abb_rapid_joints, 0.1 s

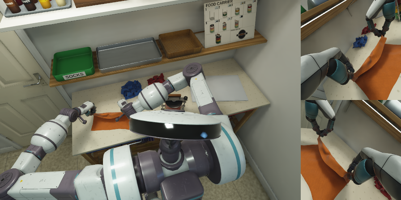R joints 99 16 -112 112 27 -78 99, 608 138 918, 17 -4 -98, 96 23 16, 0, tips 22 51 152, 30 68 154, 6 65 152. L joints 59 74 -63 106 76 -30 -10, 659 378 918, 18 -3 -98, -78 61 -16, 0, tips 21 -54 150, 30 -68 153, 6 -67 152. Torso joints 530. Base. Camera -127 113 2036, 56 -14 -81, -27 -96 -2
T_ROB_R: MoveAbsJ [98.8,16.2,-112.1,112.1,26.8,-77.8,99.1], vmax, fine, tool0;
T_ROB_R: g_MoveTo 0.0;
T_ROB_R: Set_thumb [22.2,50.9,151.8];
T_ROB_R: Set_index [30.0,68.2,154.2];
T_ROB_R: Set_middle [5.8,65.1,151.9];
T_ROB_L: MoveAbsJ [58.5,73.9,-62.6,105.8,76.1,-29.8,-9.9], vmax, fine, tool0;
T_ROB_L: g_MoveTo 0.0;
T_ROB_L: Set_thumb [20.7,-54.2,150.1];
T_ROB_L: Set_index [30.2,-68.3,153.5];
T_ROB_L: Set_middle [6.1,-66.8,152.2];
Set_torso [530.3];
Set_base [0.0,0.0,0.0];

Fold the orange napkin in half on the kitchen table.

T_ROB_R: MoveAbsJ [97.4,16.3,-111.8,112.5,27.9,-77.4,99.5], vmax, fine, tool0;
T_ROB_R: Set_thumb [23.9,71.6,143.5];
T_ROB_R: Set_index [29.1,52.0,147.3];
T_ROB_R: Set_middle [6.4,62.5,150.7];
T_ROB_L: MoveAbsJ [57.6,74.8,-63.1,106.7,76.3,-30.9,-9.5], vmax, fine, tool0;
T_ROB_L: Set_thumb [23.7,-69.9,143.3];
T_ROB_L: Set_index [29.3,-54.3,147.6];
T_ROB_L: Set_middle [6.5,-63.9,150.5];
Set_base [0.0,-0.2,0.0];
